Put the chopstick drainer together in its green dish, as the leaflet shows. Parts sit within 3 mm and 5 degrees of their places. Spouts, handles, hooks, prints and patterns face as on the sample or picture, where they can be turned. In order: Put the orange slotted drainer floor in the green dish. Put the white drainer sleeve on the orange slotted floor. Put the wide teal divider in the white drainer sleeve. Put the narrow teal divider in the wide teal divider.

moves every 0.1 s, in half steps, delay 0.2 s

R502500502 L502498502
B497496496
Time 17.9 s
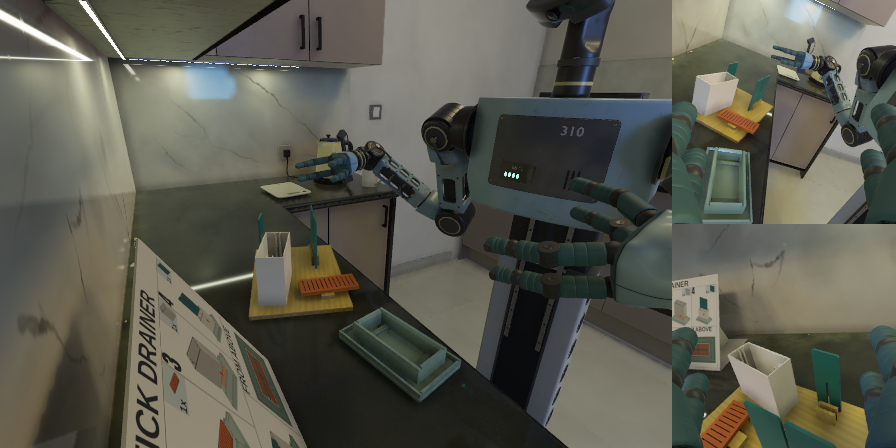C521 R488548467429507429431517571112t519434631i519566631m481566631r481434631e588582479 L556533333457507590583464543112t519566631i519434631m481434631r481566631e640560319

B490486488
R500500506 L500498506 B480474477
B472465467
B468460462
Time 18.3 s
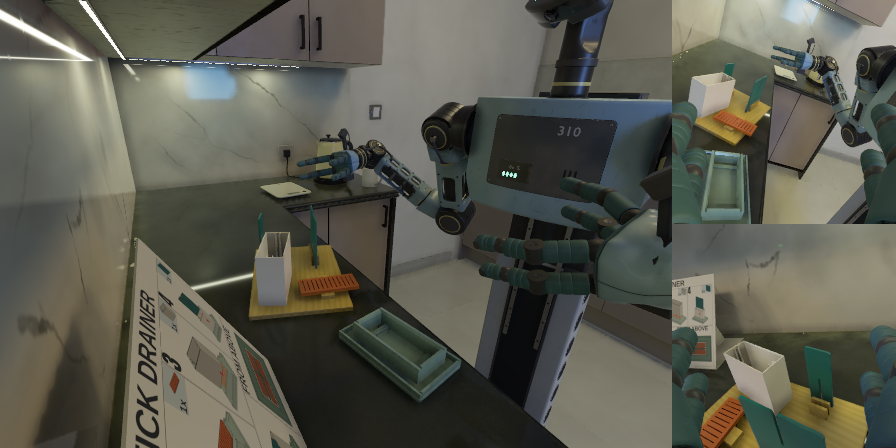C521 R489547473428508431433517572112t519434631i519566631m481566631r481434631e589582483 L554534338459506591584463541112t519566631i519434631m481434631r481566631e638560322

B468460463
B472464467
B479473475
B489485486
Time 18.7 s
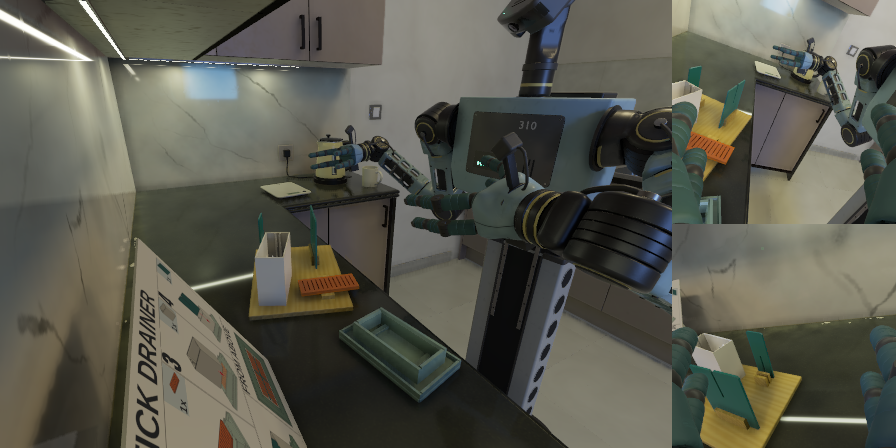C521 R494548512421507440442518579112t519434631i519566631m481566631r481434631e593582507 L542533371469507595588464531112t519566631i519434631m481434631r481566631e626560342

hold
hold
hold
hold
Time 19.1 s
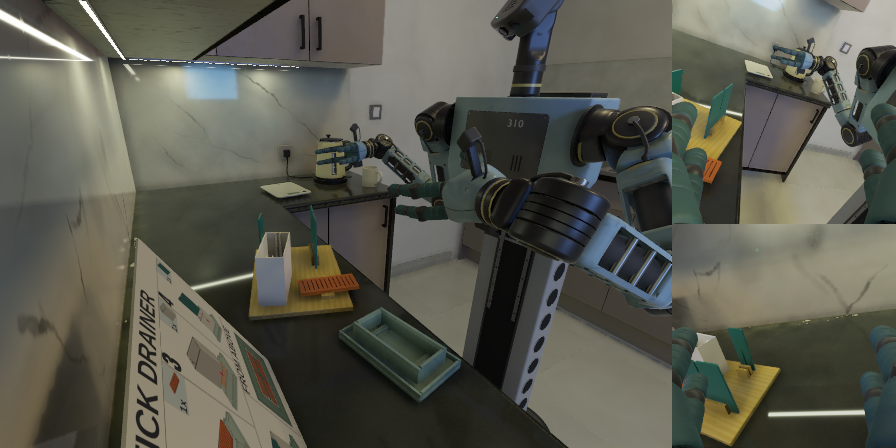C521 R496548523418507443444518581112t519434631i519566631m481566631r481434631e597582518 L540533380473507596589464528112t519566631i519434631m481434631r481566631e621560351

hold
hold
hold
hold
